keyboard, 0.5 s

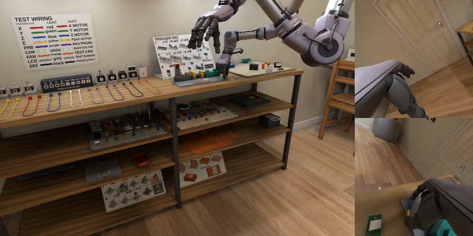R 287 365 1495, -2 100 -3, -54 -4 -84, 25, tips 15 19 125, 23 75 126, 5 43 74, -11 40 66, -27 37 59. L 87 96 789, -16 97 -20, 76 25 60, 96, tips 15 12 123, 26 -105 124, 5 -106 125, -16 -106 122, -40 -102 103. Base. Camera 1236, -2 39 92, 100 5 0

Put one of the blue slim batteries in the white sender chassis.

R> a13 r29 s3 e3 x16 thumb -1 3 0 index -1 -3 -1 middle 0 0 -4 ring 0 0 -5 little 0 1 -4
